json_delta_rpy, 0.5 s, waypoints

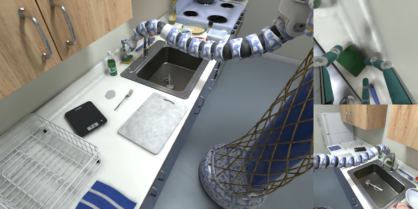R 1046 -441 949, 61 -11 -79, 24 -92 31, 79, tips 0 -69 147, 4 3 144, -59 34 147. Camera 578 745 1677, 12 -67 -73, -98 -19 2

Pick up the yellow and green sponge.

{"arm": {"position": {"x": 8.3, "y": -2.3, "z": -49.3}, "rotation": {"roll": 0.1, "pitch": 0.1, "yaw": 4.5}, "grip": 0.55, "thumb": {"thumb_x": 0.0, "thumb_y": 0.2, "thumb_z": 0.0}, "index": {"index_x": -0.4, "index_y": -0.1, "index_z": -0.2}, "middle": {"middle_x": -0.1, "middle_y": -0.2, "middle_z": -0.2}}}
